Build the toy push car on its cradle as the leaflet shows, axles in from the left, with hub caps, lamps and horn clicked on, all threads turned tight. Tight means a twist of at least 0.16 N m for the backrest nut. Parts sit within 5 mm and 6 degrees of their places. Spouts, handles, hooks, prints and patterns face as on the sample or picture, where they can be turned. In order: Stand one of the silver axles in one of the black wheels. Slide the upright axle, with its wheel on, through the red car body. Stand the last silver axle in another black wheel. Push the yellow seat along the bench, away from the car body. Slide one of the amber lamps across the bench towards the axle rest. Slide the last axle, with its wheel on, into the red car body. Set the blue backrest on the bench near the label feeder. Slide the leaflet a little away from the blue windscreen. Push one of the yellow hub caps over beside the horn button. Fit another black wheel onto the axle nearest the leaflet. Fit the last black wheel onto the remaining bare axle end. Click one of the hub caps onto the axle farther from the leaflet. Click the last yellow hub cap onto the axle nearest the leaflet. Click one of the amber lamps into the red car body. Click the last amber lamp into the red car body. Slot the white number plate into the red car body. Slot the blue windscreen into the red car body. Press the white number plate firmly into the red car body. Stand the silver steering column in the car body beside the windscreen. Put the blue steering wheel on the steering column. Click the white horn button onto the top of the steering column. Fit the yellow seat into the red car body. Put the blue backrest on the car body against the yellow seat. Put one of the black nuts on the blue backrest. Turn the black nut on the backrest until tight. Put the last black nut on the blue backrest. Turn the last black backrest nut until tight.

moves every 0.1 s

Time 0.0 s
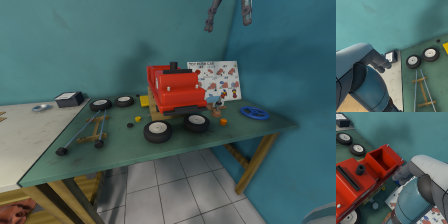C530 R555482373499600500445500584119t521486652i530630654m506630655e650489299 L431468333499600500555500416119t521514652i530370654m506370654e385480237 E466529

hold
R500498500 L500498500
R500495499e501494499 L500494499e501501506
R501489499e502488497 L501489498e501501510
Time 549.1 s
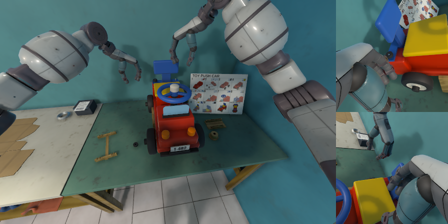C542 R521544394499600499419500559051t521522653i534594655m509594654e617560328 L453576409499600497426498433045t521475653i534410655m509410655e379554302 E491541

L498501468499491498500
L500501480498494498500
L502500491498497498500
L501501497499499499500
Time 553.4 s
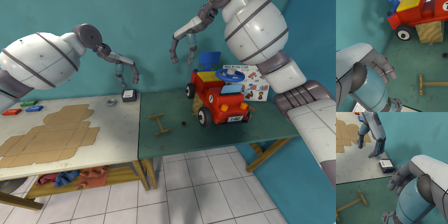C542 R521544394499600499419500559051t521522653i534594655m509594654e618559328 L452576399502600496433499426045t521475653i534410655m509410655e372555295 E491541

B486537500
B486536499
B487534499
B488532500
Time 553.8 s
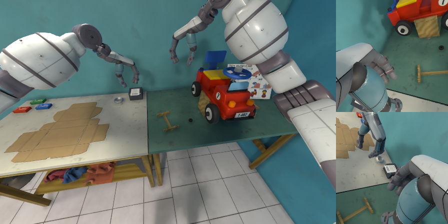C542 R521544394499600499419500559051t521522653i534594655m509594654e618559328 L452576399502600496433499426045t521475653i534410655m509410655e372555295 E491541

B489530500
B490528500
B490525500
B491523500
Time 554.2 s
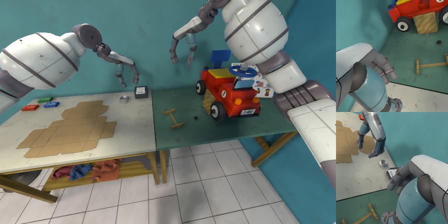C542 R521544394499600499419500559051t521522653i534594655m509594654e618559328 L452576399502600496433499426045t521475653i534410655m509410655e372555294 E491541

B492521500
B493519500
B494516500
B495513500
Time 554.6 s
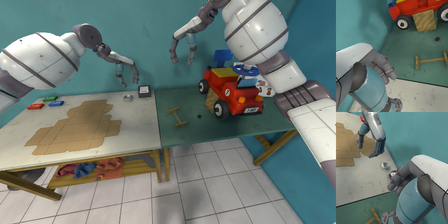C542 R521544394499600499419500559051t521522653i534594655m509594654e617559328 L452576399502600496433499426045t521475653i534410655m509410655e370555294 E491541

B496510500
B497507500
B498504500
hold
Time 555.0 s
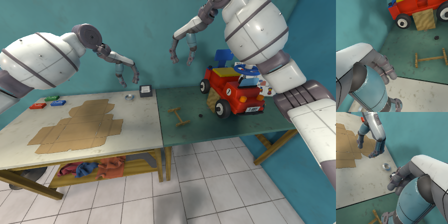C542 R521544394499600499419500559051t521522653i534594655m509594654e616559328 L452576399502600496433499426045t521475653i534410655m509410655e370555294 E491541

hold
hold
E489500
E464500
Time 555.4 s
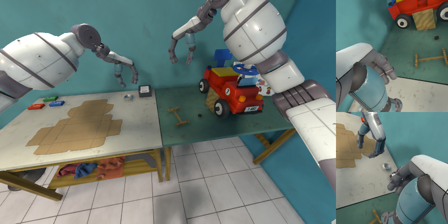C542 R518544394499600499418500557051t521522653i534594655m509594654e614559329 L449576398502600496434499425045t521475653i534410655m509410655e369555291 E490541

E432500
E408500
E404500
E423500
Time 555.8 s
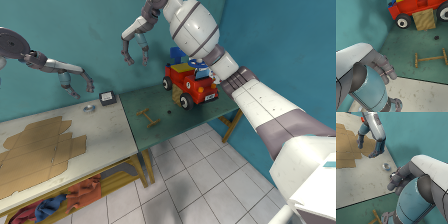C542 R461544389499600499403500525051t521522653i534594655m509594654e573559362 L394576368504600497464499407045t521475653i534410655m509410655e357555240 E470541

hold
hold
hold
hold
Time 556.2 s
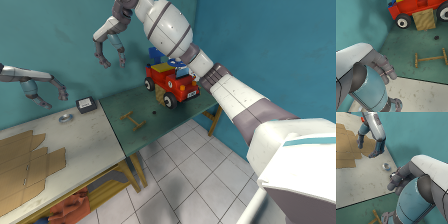C542 R443544383500600499401500514051t521522653i534594655m509594654e558559369 L380576355504600498475499403045t521475653i534410655m509410655e356555224 E464541

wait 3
Rt500499500i500501500
Rt500493502i498510502m499489494
Rt500480502i494520502m498469475
Rt501473500i491528499m499465457
Rt501472497i493522497m500474450
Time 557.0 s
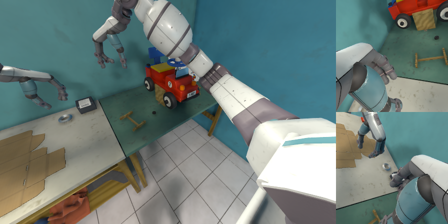C542 R443544383500600499401500514064t521505655i528613657m507565631e558559369 L380576355504600498475499403045t521475653i534410655m509410655e356555224 E464541

Ri493516496m501491468
Rm501499483
Rm501499492
hold
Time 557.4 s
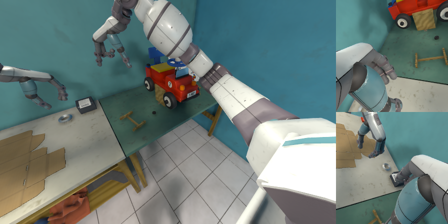C542 R443544383499600499401500514085t522487652i522629653m508556596e558559369 L380576355504600498475499403045t521475653i534410655m509410655e356555224 E464541

R502504502500502500500t500507501i500498501
R505512505500506500500t500511501i500494502
R510523509500510500500t500514501i500491502
R514532513500515501500t499512500i500490501
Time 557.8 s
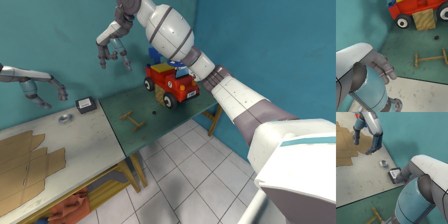C542 R445549385499600499403500522071t522497653i522624655m509554593e562562368 L380576355504600498475499403045t521475653i534410655m509410655e357555224 E464541

R516538515499518501500t499511500i500490500
R517541516499519501500t500511500i500490499
R517541516500518500500t500511500i500490500
R517541516500518500500t500512500i500490500
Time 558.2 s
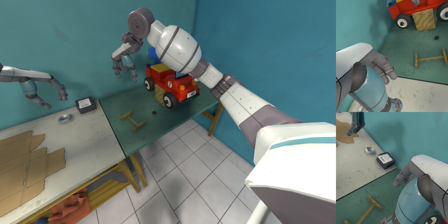C542 R452566391498600498412499547051t522511653i522610654m509554593e574570365 L380576355504600498475499403045t521475653i534410655m509410655e356555224 E464541

R517540516500519500500t500511500i500489500
R517541516500519500500t500510500i500489500e524513492
R517541516500519500500t500508500i500489500e522512492
R517541516500519501500t500496500i500494500e520513491
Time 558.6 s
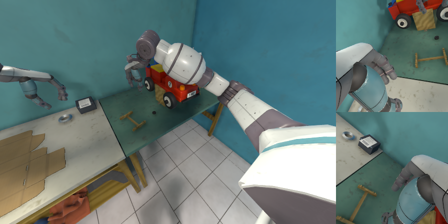C542 R459583398497600498428499570032t521523653i522597655m509554593e584576362 L380576355504600498475499403045t521475653i534410655m509410655e356555224 E464541

R517541515500519501500t501505499i501492499m500500499
R517541515500519500500t500498500i500499500m499500500
R516541515500518500500t500503500i500497500
R516541516500518500500t500503500i500497500
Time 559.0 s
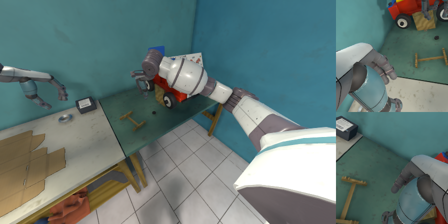C542 R466600405495600498450499587030t522523653i522592654m508554593e590583358 L380576355504600498475499403045t521475653i534410655m509410655e356555224 E464541

R517541516500519500500t501516497i502484497m500500497
R517541516500519500500t500501500i500499500m501500500e506513493
R517541516500519500500t500504500i500496500e504512494
R517540516500519500500t499494502i499507502m500500502e502513494
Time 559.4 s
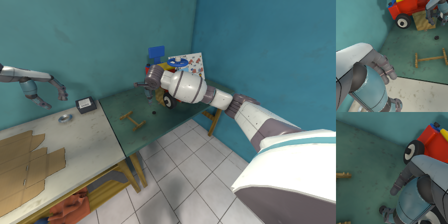C542 R473617412494600499476500597020t522530652i523586654m509554592e592588355 L380576355504600498475499403045t521475653i534410655m509410655e356555224 E464541

R516540515500519500500
R515538514501517500500
R513532512501515500500
R509523509500511500500
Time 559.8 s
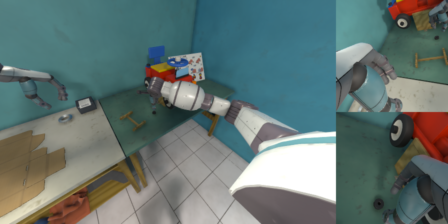C542 R479633418493600500501500600024t521527654i522589655m508554593e592595352 L380576355504600498475499403045t521475653i534410655m509410655e356555224 E464541

R505513505500506500500
R502506502
R501501500501501499500
hold
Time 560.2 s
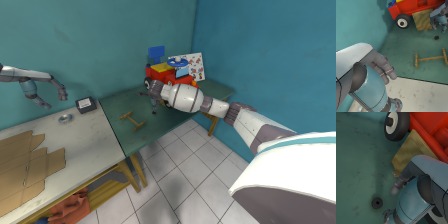C542 R481636420493600501507500600024t521527654i522589655m508554593e592596352 L380576355504600498475499403045t521475653i534410655m509410655e356555224 E464541

R499499500500500500500
R497504501
R493512504
R490520505500500501500e490506500
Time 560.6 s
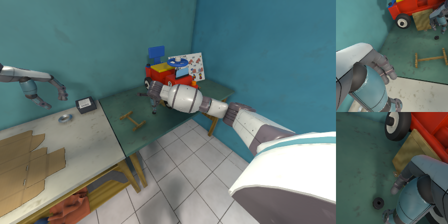C542 R479638420493600501507500600024t521527654i522589655m508554593e590597352 L380576355504600498475499403045t521475653i534410655m509410655e356555224 E464541

R490524504
R494523503
R497521501
R499514500
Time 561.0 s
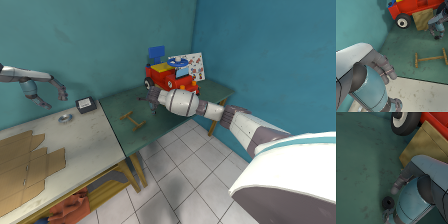C542 R476648422492600501507500600024t521527654i522589655m508554593e587601351 L380576355504600498475499403045t521475653i534410655m509410655e356555224 E464541

R500507499
R500501500
hold
hold
Rt500506500i500496500
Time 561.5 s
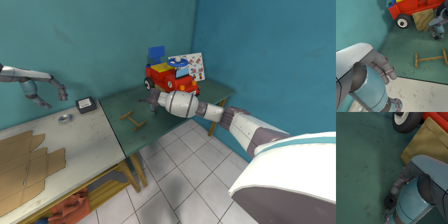C542 R476650422492600501507500600024t521527654i522589655m508554593e587602350 L380576355504600498475499403045t521475653i534410655m509410655e356555224 E464541

Rt500508500i500494500
Ri500494500
Rt500506500i501494500
Rt500505500i501494500
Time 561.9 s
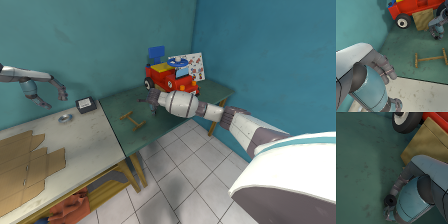C542 R476650422492600501507500600014t521535654i523583655m508554593e587602350 L380576355504600498475499403045t521475653i534410655m509410655e356555224 E464541

Rt500502499i500497499
Rt501506498i501493498m500500498
Rt501511497i501490497m500499496
Rt502513497i502488497
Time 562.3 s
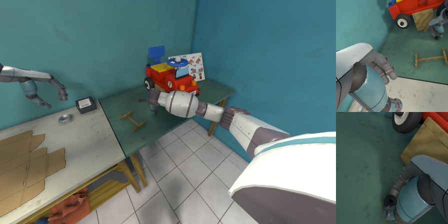C542 R476650422492600501507500600012t521536653i523581655m508554590e587602350 L380576355504600498475499403045t521475653i534410655m509410655e356555224 E464541

Rm500500496
Rm500500496
Rm500500496
Rm500500496
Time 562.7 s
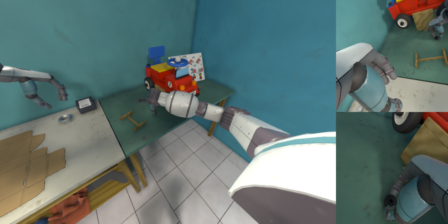C542 R476650422492600501507500600011t521536653i523581655m509554586e587602350 L380576355504600498475499403045t521475653i534410655m509410655e356555224 E464541

R500494500
R501482500m500500496
R502468501e503487506
R505457501500498500500m500500496e506481508
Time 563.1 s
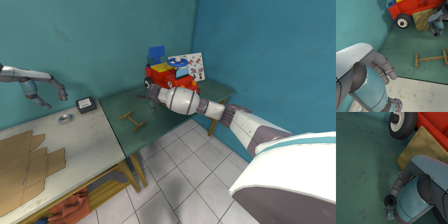C542 R477640422492600501507499600011t521536653i523581655m509554581e588599351 L380576355504600498475499403045t521475653i534410655m509410655e356555224 E464541

R508450501500496499500e510478508
R512447502500493499500m500501498e514476507
R513445502500492499500e516475506
R515444502499491500500e516475506
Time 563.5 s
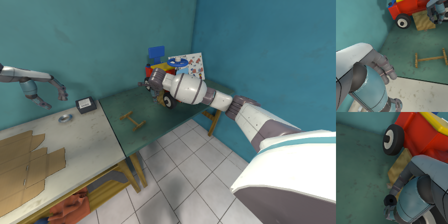C542 R482618422493600501497499600012t521536653i523581655m509555579e593589354 L380576355504600498475499403045t521475653i534410655m509410655e356555224 E464541

R514444502499491500500e514475505
R514445502500492499500e512476505
R514444502500492499500e511476504
R515446502500491499500e509477504
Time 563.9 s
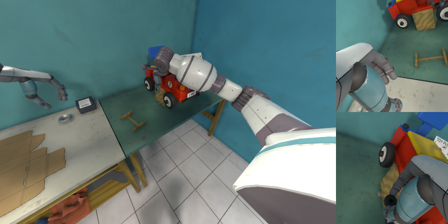C542 R488595423494600500484499599012t521536653i523581655m509555579e599579356 L380576355504600498475499403045t521475653i534410655m509410655e356555224 E464541

R515444503500491499500e508476504
R514445502500492499500e505478504
R514444502500492500500e503478504
R514444502499491500500e502479504
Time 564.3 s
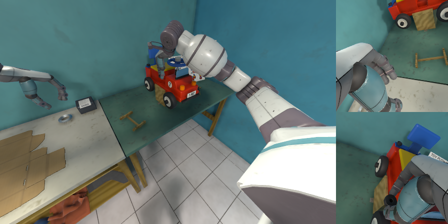C542 R494571423495600500472498596012t521536653i523581655m509555579e601569358 L380576355504600498475499403045t521475653i534410655m509410655e356555224 E464541

R514445502499491499500e499479505
R514445502500492499500e497479505
R514446502500492499500e496479505
R513449502500492499500
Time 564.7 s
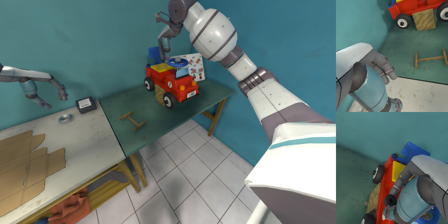C542 R501548424496600500460499592012t521536653i523581655m509555579e600560360 L380576355504600498475499403045t521475653i534410655m509410655e356555224 E464541

R511456501500493500500
R508468501500495500500
R505482501
R502493501
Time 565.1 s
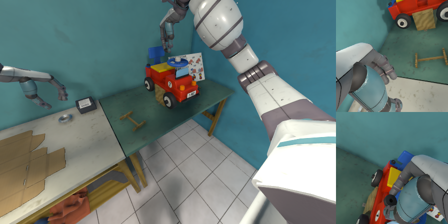C542 R504537424497600499454499589012t521536653i523581655m509555579e598555362 L380576355504600498475499403045t521475653i534410655m509410655e356555224 E464541

hold
hold
Rt503512497i501489497m500501499
B502497500
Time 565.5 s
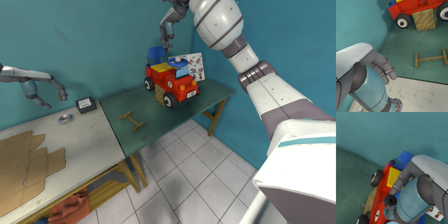C542 R504536424497600499455499589012t522536653i523581655m509555579e598555362 L380576355504600498475499403045t521475653i534410655m509410655e356555224 E464541

B504494500
B507490500
B509486500
B512483500
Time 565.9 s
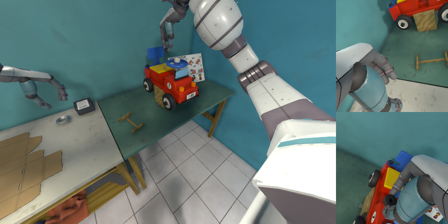C542 R504536424497600500455499589012t522536653i523581655m509556578e598555361 L380576355504600498475499403045t521475653i534410655m509410655e356555223 E464541

B514480500
B516477500
B517473500
B519471500
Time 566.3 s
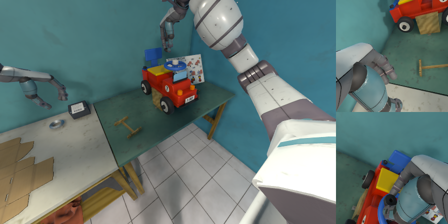C542 R504536424497600500455499589012t522536653i523581655m509556578e597555360 L380576355504600498475499403045t521475653i534410655m509410655e356555222 E464541

B521469499
B523467499
B524464500
B525463500
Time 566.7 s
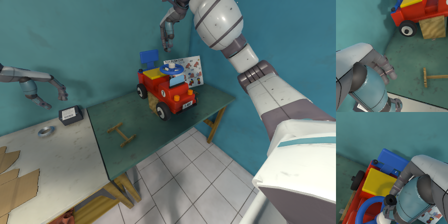C542 R504536424497600500455499589012t522536653i523581655m509556578e597555360 L380576355504600498475499403045t521475653i534410655m509410655e356555222 E464541

B526462500
B527461499
B527460500
B527459500
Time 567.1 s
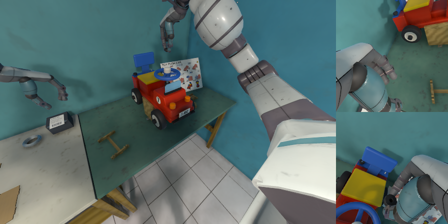C542 R504537424497600500455499589012t522536653i523581655m509556578e597555359 L380576355504600498475499403045t521475653i534410655m509410655e356555222 E464541

R500500500 B527459500
B527460499
B526461499
B526462500
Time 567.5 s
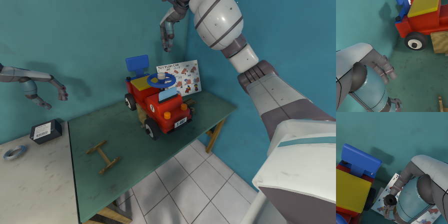C542 R504537424497600499455499589012t522536653i523581655m509556578e598555362 L380576355504600498475499403045t521475653i534410655m509410655e356555224 E464541

B525463500
B524465500
B523466500
B521468500
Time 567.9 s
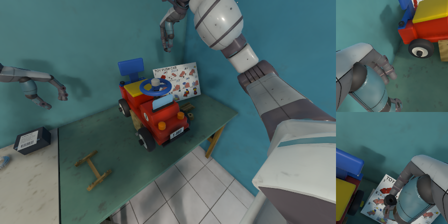C542 R504537424497600499455499589012t522536653i523581655m509556578e597555360 L380576355504600498475499403045t521475653i534410655m509410655e356555222 E464541

B519471500
B518474500
B516477500
B514480500
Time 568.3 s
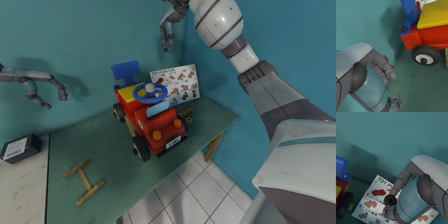C542 R504537424497600499455499589012t522536653i523581655m509556578e597555360 L380576355504600498475499403045t521475653i534410655m509410655e356555222 E464541

Rt501512497 B511483499
B509486499
B507490500
B505493500
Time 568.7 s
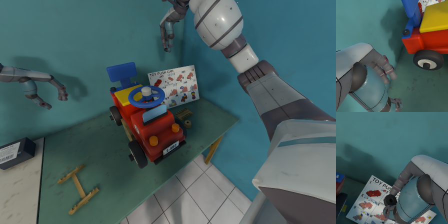C542 R504537424496600499455499589012t522536653i523581655m509556578e597555361 L380576355504600498475499403045t521475653i534410655m509410655e356555223 E464541

hold
hold
hold
hold
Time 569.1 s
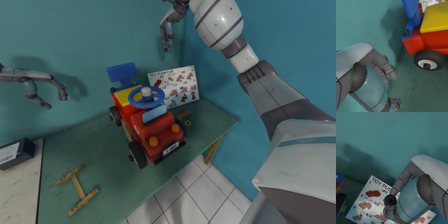C542 R504536424497600500455499589012t522536653i523581655m509556578e598555362 L380576355504600498475499403045t521475653i534410655m509410655e356555224 E464541

hold
hold
hold
hold
hold
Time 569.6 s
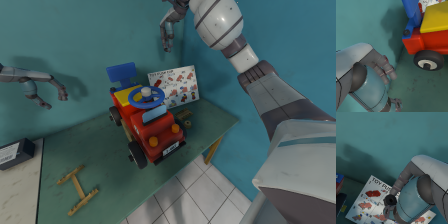C542 R504537424497600499455499589012t522536653i523581655m509556578e598555362 L380576355504600498475499403045t521475653i534410655m509410655e356555224 E464541

R496504504499496500500 L512499502t500499500
R492509510498491500500 L525499505500499500500
R488515515497486500500 L539500509500498501500
R486519518497483500500 L547499511
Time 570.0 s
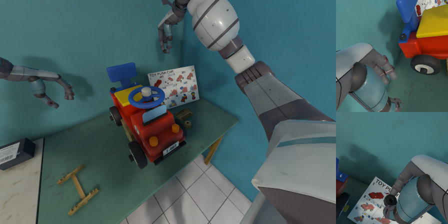C542 R501540428497600497444501583012t522536653i523581655m509556578e595556363 L389576357503600498477499403044t521474653i534410655m509410655e357555227 E464541

R483522516497481500500 L553498511501498501500e506496518
R481523514498481500500 L554498511501498501500e507493520
R479523510499481501500 L554498510501498501500
R477524507499481501500 L554498510500498501500
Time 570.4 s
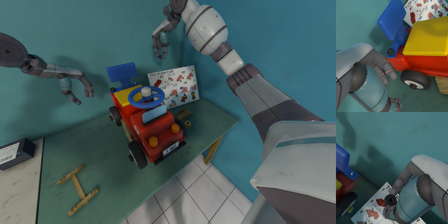C542 R493549433499600493424504564012t522536653i523581655m509556578e587559365 L411575361502600499480499402044t521474653i534410655m509410655e361553235 E464541

R473525503499480500500 L554499511500498500500
R469524500500480500500 L554498511500498500500
R464523496500481501500 L553499511501498501500e516494530
R461522492500481501500 L552498510501498501500e517493530
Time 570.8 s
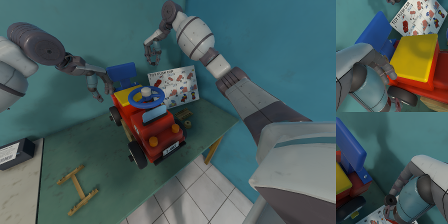C542 R480559433501600492408504540012t522536653i523581655m509556578e576563366 L434575365500600499483499401044t521474653i534410655m509410655e367552248 E464541

R460521489500481501500 L548501509e517496528
R460521487500481501500 L540505508500499500500e516500524
R460520487500481502500 L524511505e509503513
R461520486501481502500 L509515502501499500500e502507502
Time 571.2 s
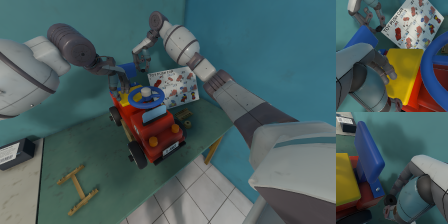C542 R463568429502600492401502512012t522536653i523581655m509556578e562566367 L450577369500600499485499401044t521474653i534410655m509410655e373551258 E464541

R463521486501482503500 L499511499e499507498
R468519487501484503500 L498503499
R481520491500489502500
R493518496 L501500500
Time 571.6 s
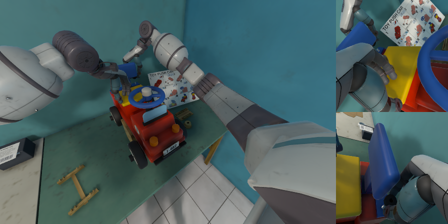C542 R451576424500600493401499489012t522536653i523581655m509556578e552570367 L451579369500600500485500401044t521474653i534410655m509410655e373553257 E464541

R500511500
R501504500500500500500
hold
hold
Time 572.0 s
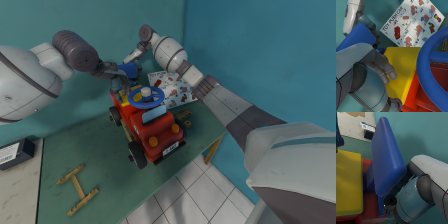C542 R450579424500600493401499489012t522536653i523581655m509556578e552571366 L451579369500600500485500401044t521474653i534410655m509410655e373553257 E464541

hold
hold
R500501501 L501501500
R500503501 L500503500
